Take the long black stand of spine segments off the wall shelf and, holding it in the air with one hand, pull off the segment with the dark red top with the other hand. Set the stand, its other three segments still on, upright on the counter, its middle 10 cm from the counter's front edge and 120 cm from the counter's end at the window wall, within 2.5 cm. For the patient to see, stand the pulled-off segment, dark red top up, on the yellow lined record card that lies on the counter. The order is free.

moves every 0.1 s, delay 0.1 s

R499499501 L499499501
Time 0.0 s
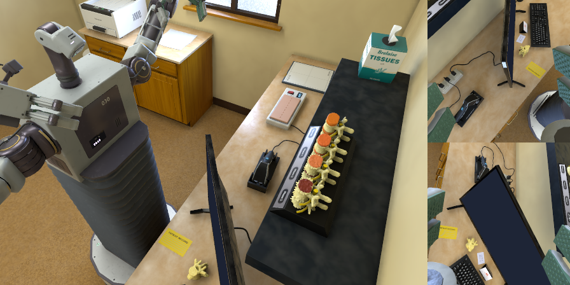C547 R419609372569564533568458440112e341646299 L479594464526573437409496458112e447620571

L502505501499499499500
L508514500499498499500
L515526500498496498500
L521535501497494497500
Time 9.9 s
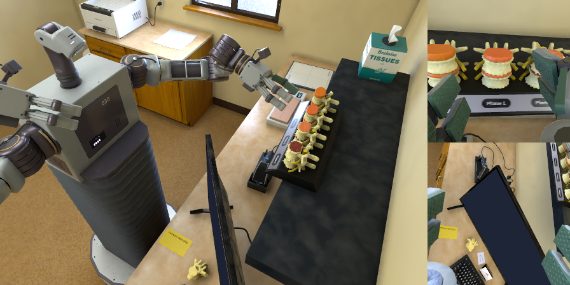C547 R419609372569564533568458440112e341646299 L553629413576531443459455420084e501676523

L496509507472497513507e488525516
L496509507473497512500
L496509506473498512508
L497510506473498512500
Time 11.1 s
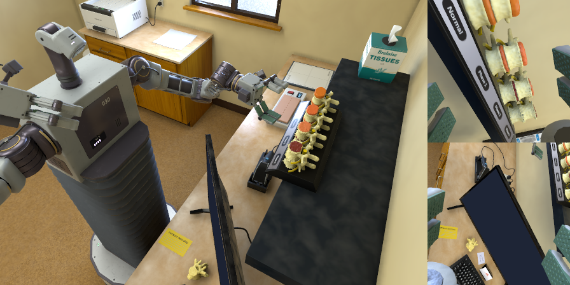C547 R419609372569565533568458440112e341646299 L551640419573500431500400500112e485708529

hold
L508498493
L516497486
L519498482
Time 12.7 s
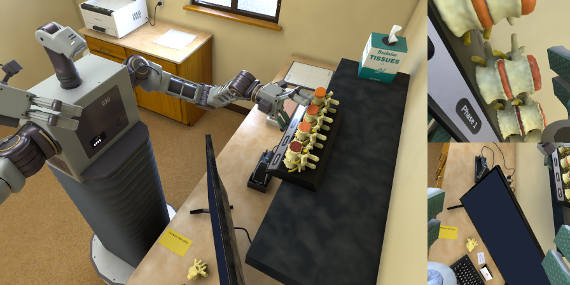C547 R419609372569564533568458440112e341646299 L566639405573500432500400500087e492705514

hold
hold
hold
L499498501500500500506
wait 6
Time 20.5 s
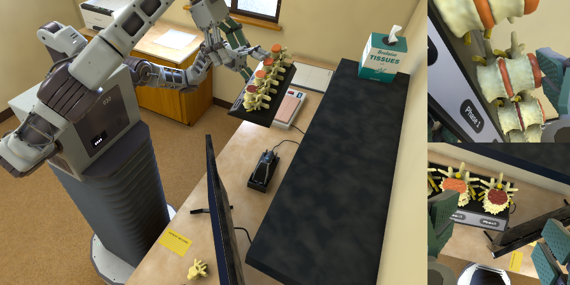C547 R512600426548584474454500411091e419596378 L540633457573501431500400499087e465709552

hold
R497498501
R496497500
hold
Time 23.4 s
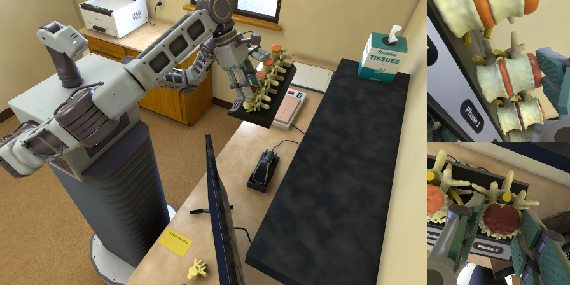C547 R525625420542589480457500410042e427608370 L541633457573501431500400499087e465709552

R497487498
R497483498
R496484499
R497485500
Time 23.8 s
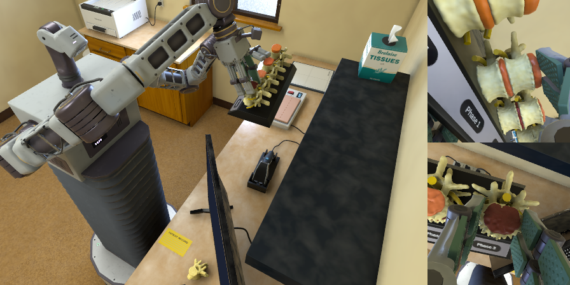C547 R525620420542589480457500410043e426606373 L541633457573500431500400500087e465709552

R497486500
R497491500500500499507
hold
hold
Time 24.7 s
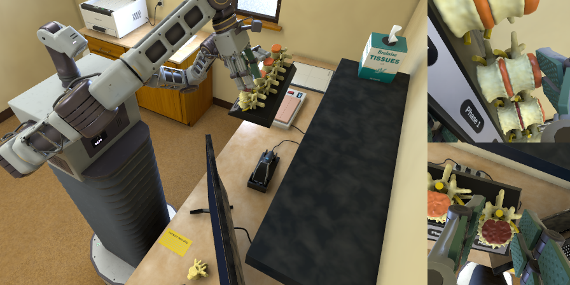C547 R525616420542588480456500410040e426605375 L541633457573501431500400499087e465709552

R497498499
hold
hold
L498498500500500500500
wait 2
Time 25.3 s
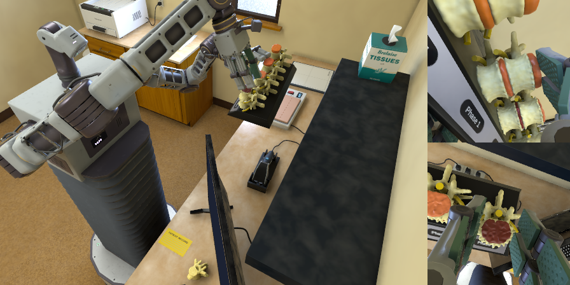C547 R525616420542588480456500410040e426605375 L541633458573502431500400498087e465708553

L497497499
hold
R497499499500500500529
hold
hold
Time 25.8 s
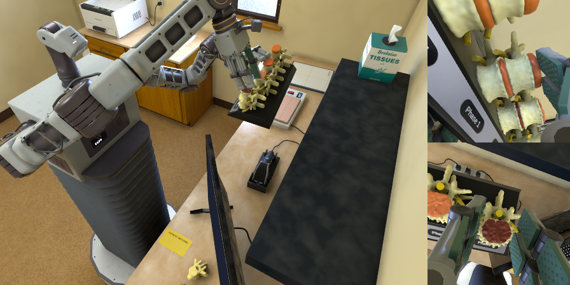C547 R525616420542588480456500410045e426605375 L541633457573502431500400498087e465709553

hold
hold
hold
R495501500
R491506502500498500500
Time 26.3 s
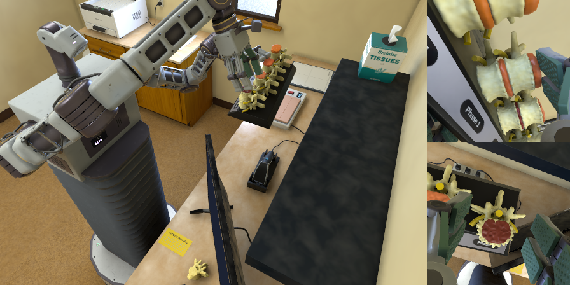C547 R525617420542588480456500410069e426605375 L541633457573502431500400498087e465709553

R489511502500496500500
R490513501500497500500
R493513500500498500500
R496512500
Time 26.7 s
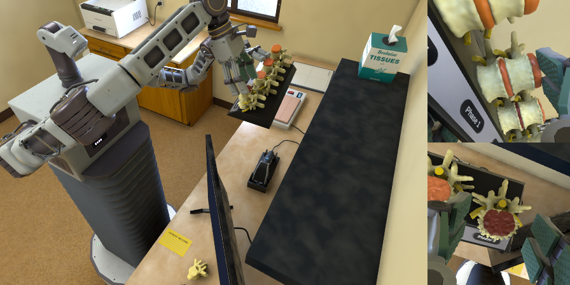C547 R522623421543588481461500408069e425606368 L541633457573502431500400498087e465709553

R498509500
R498504500
hold
hold
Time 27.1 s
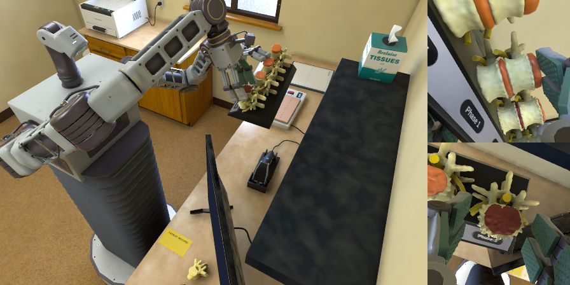C547 R522626421543588482461500408069e426607367 L541633458573502431500400498087e465709553

R497498499500500500470
hold
hold
hold
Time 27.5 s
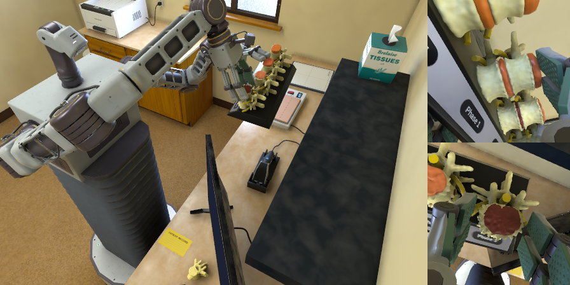C547 R522626421543588482461500408042e426607367 L541633457573502431500400498087e465709553

hold
hold
R497498500500500500496
hold
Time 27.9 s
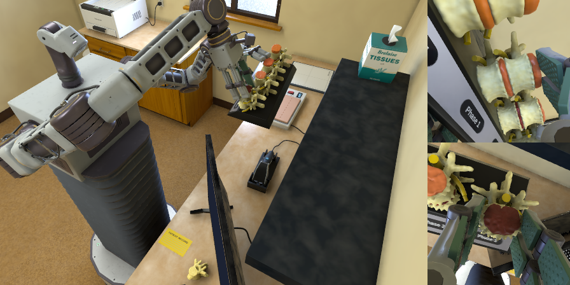C547 R522626421543588481461500408042e426607367 L541633457573502431500400498087e465709553

hold
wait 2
R497493499
R497487499
R497484499
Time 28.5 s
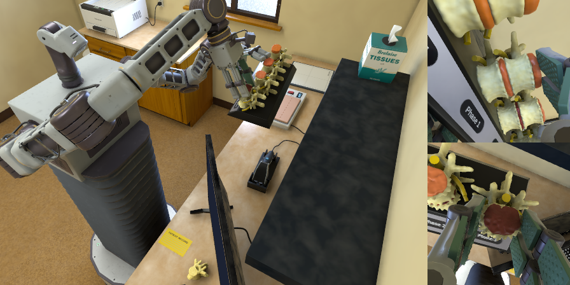C547 R522622421543589482461500408041e426606368 L541633457573502431501400498087e465709552

R497484500500500499500
R497485500
R497486499
R497491499
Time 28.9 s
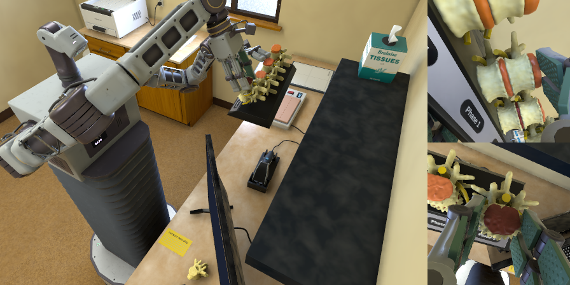C547 R522617421543588481461500408041e425605371 L541633457573501431501400498087e465709552

hold
hold
R487500494500501500500 L499497509
R475502489501502501500 L501498520
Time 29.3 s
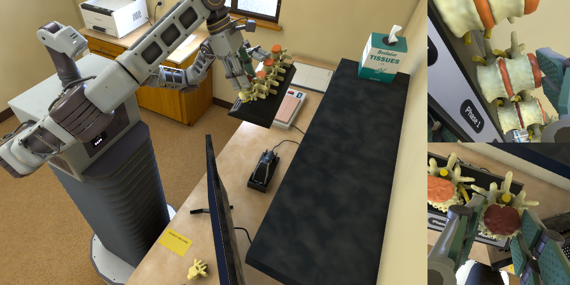C547 R519617419543588481460500408041e424604369 L541633460573502431501400498087e464709552

R463503483501502501500 L501502529
R454505479501503502500 L501507534499499499500
R450506476501504503500 L500518536e468526495
R450506476501504503500e474493465 L498529534499498499500e460529492
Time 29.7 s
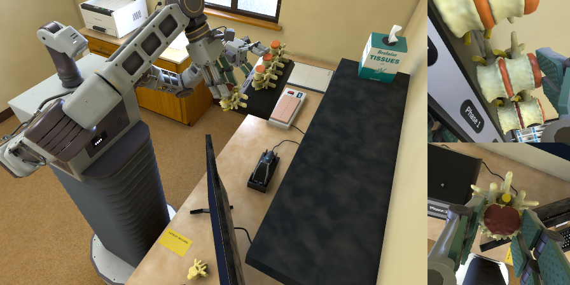C547 R502620412541589481456501410041e416604351 L542638473573501431500400498087e454718551

R451509476501504503500e470493466 L496538529e454531488
R451512476502504503500e473500466 L494543524499498500500e452529485
R453516476502503504500 L493546519499498500500e450525483
R455520476501503504500 L492546514499498500500e450521482
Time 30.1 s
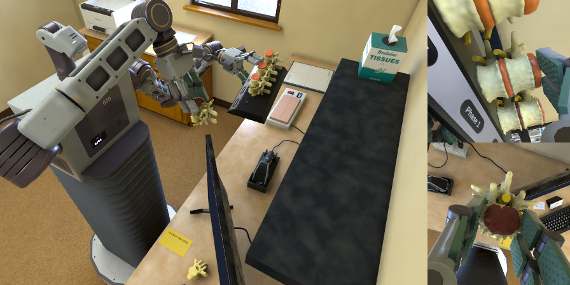C547 R482626402537591481452501412041e403603335 L540657484575501433500400499087e433730545

R458525476501504503500 L491547512499498500500e450516482
R461530477501503502500 L490547511499498500500e451512482
R465536479500503502500 L489547511499498500500
R470540481500503502500 L488546511499498500500
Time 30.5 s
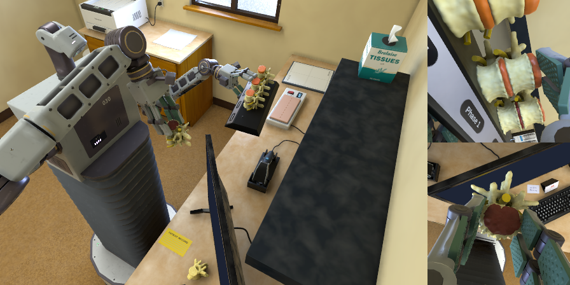C547 R464642391534592480448500415041e392609321 L536681490577501436500400499087e410736537

R477544482501502502500 L488546512
R483547484501501502500 L488546512499499499500
R489550487 L488546512499498499500
R494550489 L487545512499498500500
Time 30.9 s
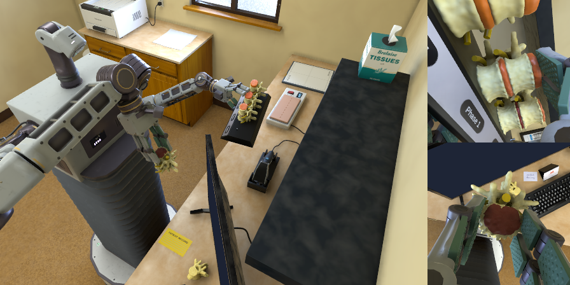C547 R459661385532593480447500415041e387620312 L532700495578500438499400500087e393736527

R497551490500501500500e497520489 L485545513499498500500
R498551491e498519491 L484544513499498500500
R499550492e500521492 L484543513
R499551492500499500500e502522494 L484544514500499500500
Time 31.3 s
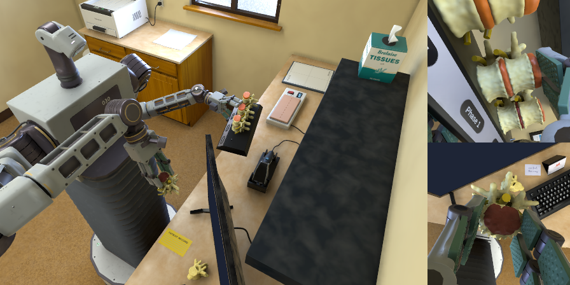C547 R458684381532593480446500416041e386629308 L526721501580500439500400500087e382735517

R499552493499498499500 L484544514500498499500
R499551493499497498500 L483543514499498499500
R498552494499496497500 L483543514498498500500e490496492
R496552496499495497500 L483543515499498500500e491495501
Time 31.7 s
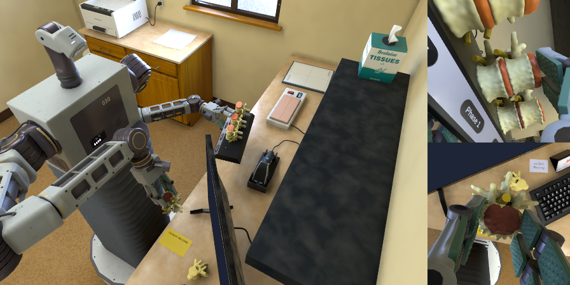C547 R458707378534592480450500414041e387639305 L519742507581500442500400500087e377734510

R496551498498493496500 L483542515e493495505
R496551498498491495500 L483542515499498500500e495496506
R495552499497490494500 L485537513
R494552500497489493500e499525497 L486531511500499500500
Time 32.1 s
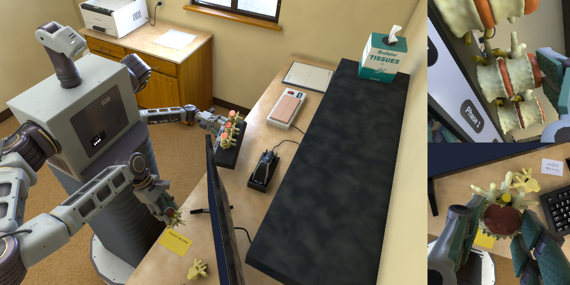C547 R457731378543589482461500408041e387651303 L513761513583499444500400501087e374732511

R494550500497489493500e499526498 L490523509
R494546500498489494500e497526498 L493516506499499499500e503502499
R495537501498491495500e494526498 L496507502e502502497
R497526500498493496500 Le501502496
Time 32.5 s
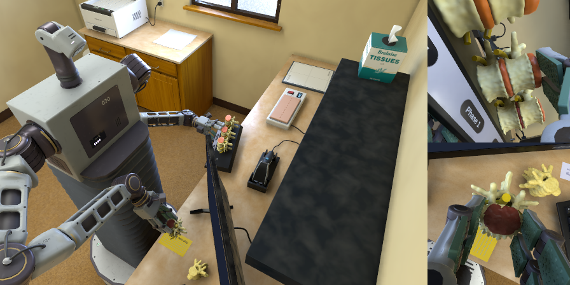C547 R454752379553584487477500403041e386662302 L510769516583499445499400500087e375733510

R498512499
hold
hold
hold
hold
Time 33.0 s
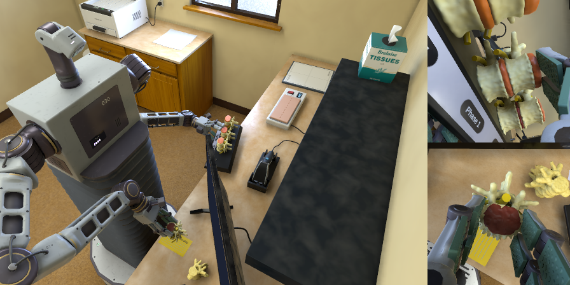C547 R454754379554583488479500402041e385664302 L510769516583499444499400500087e375733510

hold
R501499500
hold
hold
hold
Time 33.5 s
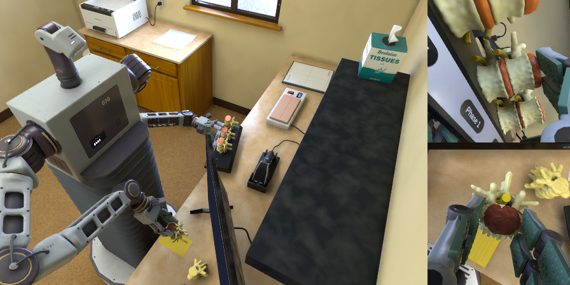C547 R455754379554583488479500402041e386664302 L510769516583499444499400500087e375733510

R497508501501500502500 L499503501
R496519502501499504500 L499510502
R495527503501499505500 L499513502
R495529503502499506500e510511506 L499512502
R496527502e509509505 L499509501
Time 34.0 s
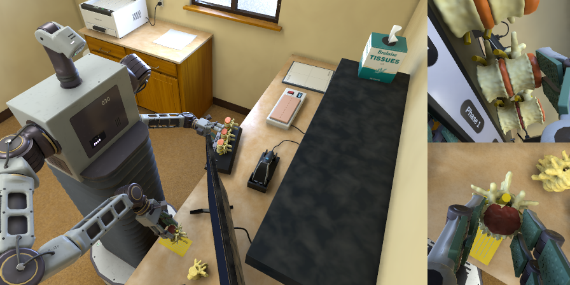C547 R454764380549587490479500402041e389669304 L510774516583499444499400500087e378735510

R497523501501499502500 L499506501
R497518500500500501500 L499505500
R498514500 L499506500
R498510500 L499505500
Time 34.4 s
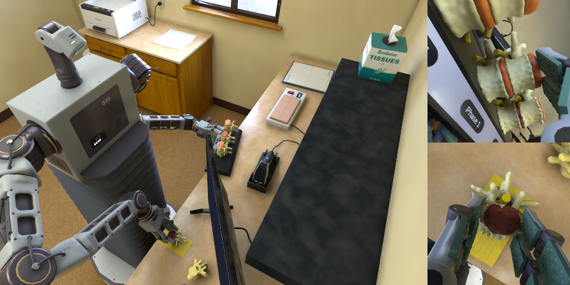C547 R453774380546588491480500402041e391674306 L510779516583499444499400500087e380736510

R499508499500500500533 L499504500499500500525
R499505500 L499502500500500500500
hold
hold
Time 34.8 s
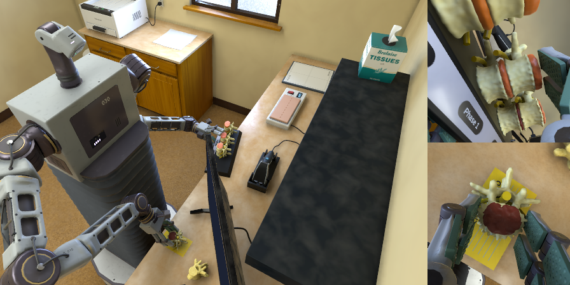C547 R453778380546588490480500402068e391675306 L510780516583499444499400501104e380736510

hold
hold
hold
L499499500
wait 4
L499499499
hold
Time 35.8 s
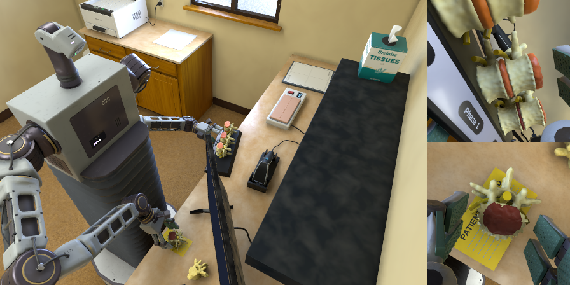C547 R453777380546588491480500402075e391675306 L510781516583499444499400501112e380736510

hold
hold
R496492501 L490498507
R492484502 L479498514
R488476503e494487495 L471496517501500501500
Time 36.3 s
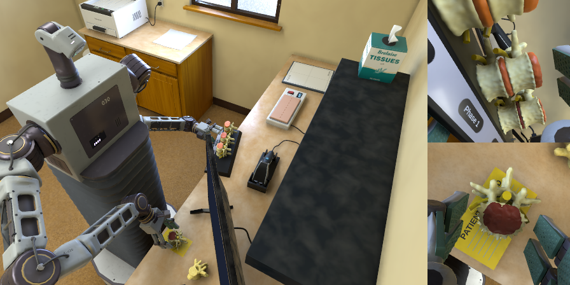C547 R452775380546588491480500402075e390674305 L507781518583499444500400501112e378735510

R487471504500500501507e495483495 L469492515502499503500
R489468507501500503500e497482496 L478485503504497507500e469478505
R493466510501500504511e501482498 L491479490506496510500e465472513
R497464513501500506500e507480501 L501481485506496508500e475477513
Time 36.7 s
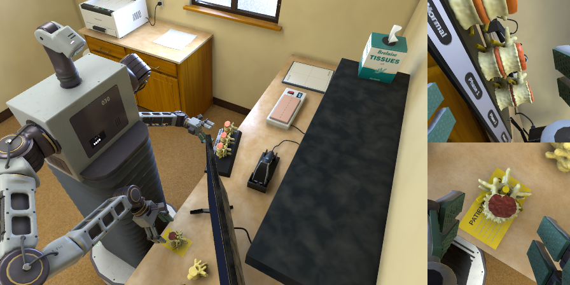C547 R447761383543590491480500402089e388666303 L497775521585511448510401495112e365725513

R500464515502500507508e512479503 L507487486504497505500e488488507
R502466515502500507500 L513493488e500499504
R501470514501500507504 L517497490500500501500e508506504
R500477511501500505500 L518498490
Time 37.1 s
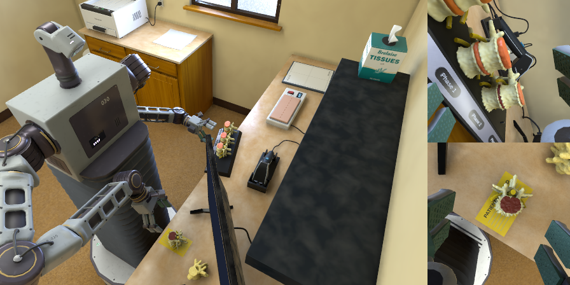C547 R447747389534594493480500402101e393658305 L502772515585517451515401491112e364723516

R500483508501500504500 L518499489
R499491504 L518499489
R500496501 L518499489
L518499489
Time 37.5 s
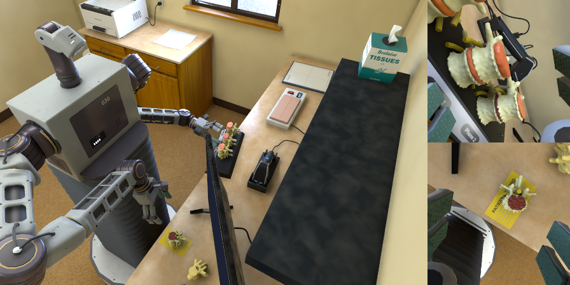C547 R448743391530595494480500402100e394655306 L510772510585517451515401491112e369727518

L518499489
L518499489
L518499490
L517499490
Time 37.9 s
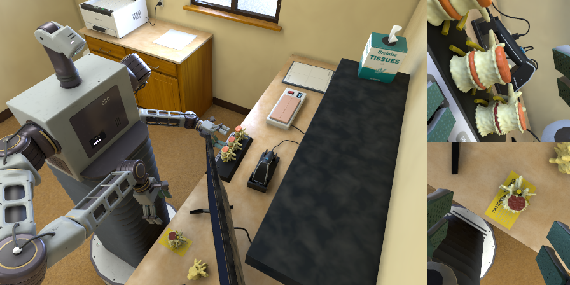C547 R448743391530595494480500402100e394655306 L519772505585517451515401491112e375730520

L515499491
L509499494
hold
hold
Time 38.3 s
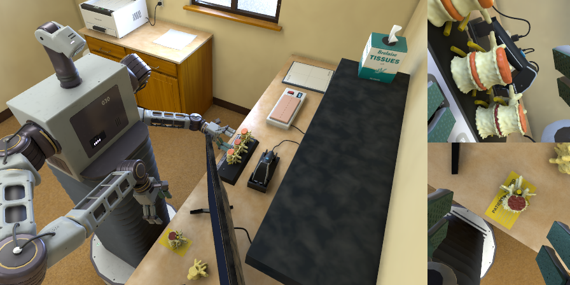C547 R448743391530595494480500402100e394655306 L523772503585517451515402491112e378732521

hold
hold
L491495505
L483491510
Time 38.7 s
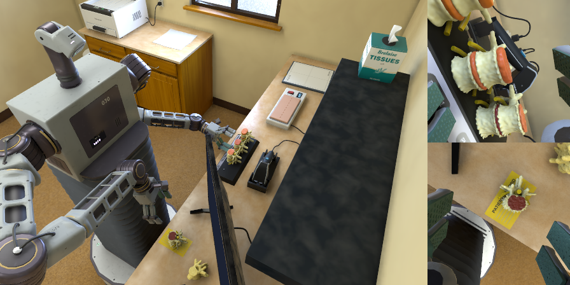C547 R448743391530595494480500402100e394655306 L522771504585517451515401491112e377731521

L475484514501499502500e478485503
L472476515502498504500
L474468514503498506500e471473515
L479463511504497509500e474470518
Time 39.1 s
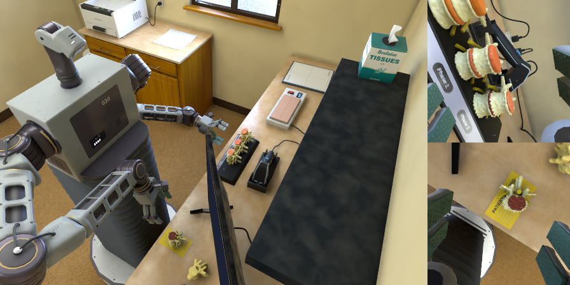C547 R448743391530595494480500402100e394656306 L510760511585526454523403488112e365722525

R499499500 L483461509505496510500e478469520
L485463507505497508500e482476508
L488471505503498506500e488491492
L492480505502498505500e493501485
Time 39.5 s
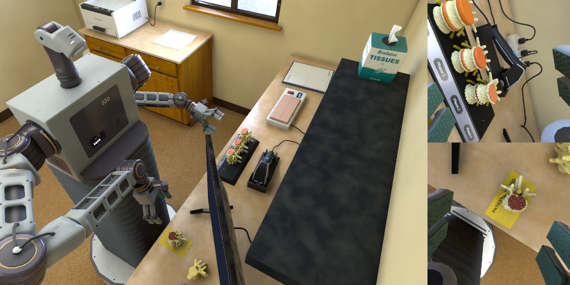C547 R448743391530595494480500402100e394655306 L504746514583539461535408483112e357711528

L496490503e497503490
L498496501e499502496
L499499500500500500500
hold
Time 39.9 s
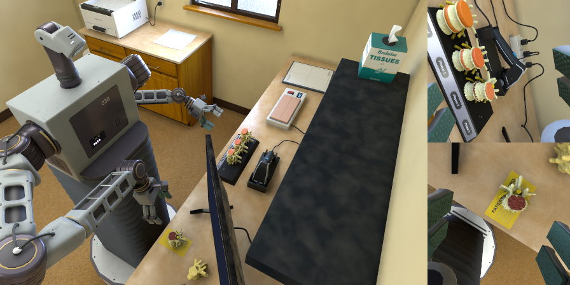C547 R448743391530595494480500402100e394656306 L504745514583541462537409483112e356712525

hold
hold
hold
hold
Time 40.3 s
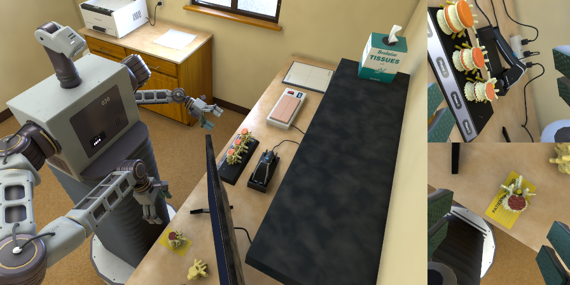C547 R448743391530595494480500402100e394656306 L504745514583541462537409483112e356712525

hold
hold
hold
hold
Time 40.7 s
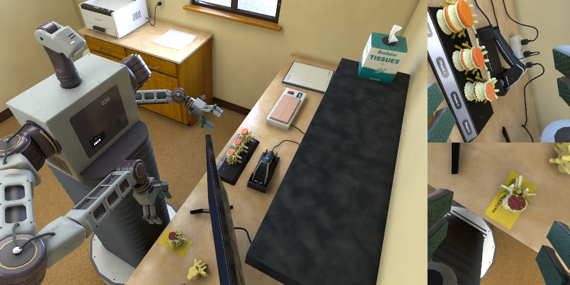C547 R448743391530595494480500402100e394656306 L504745514583541462537409483112e356712525

done
